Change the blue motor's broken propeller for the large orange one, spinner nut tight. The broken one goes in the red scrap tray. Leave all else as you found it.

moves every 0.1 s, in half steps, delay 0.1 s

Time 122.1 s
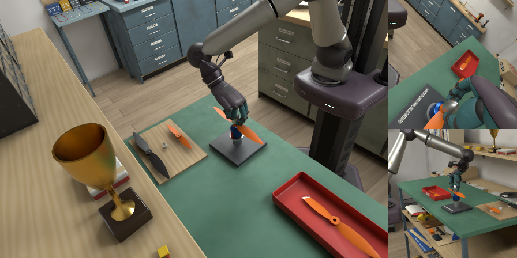C542 R514644418500600501564500423020t515529624i523564625m506564625r490543556l478542551e572554442

R500500503498640501500
R501500502498642501500
R500500503500642500500
R500500503501638502500
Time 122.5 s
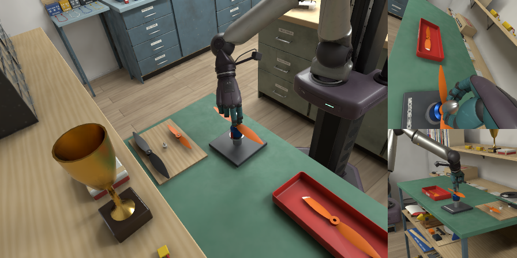C542 R514644418501600500481500402020t515529624i523563625m506563625r490543556l478542551e591544450

R500500503501622502500
R500500503500604503500e568490513
R500502503500590503500
R500502503500584503500
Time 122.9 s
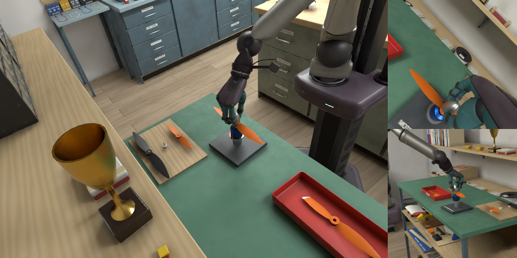C542 R514644418501600501428501431020t515529624i523563625m506564625r490543556l478542551e601542454

R498502501501582502500e575532394
R498500501501582502500
R500500500502588503500e593582332
R500498500502598503500e588606329
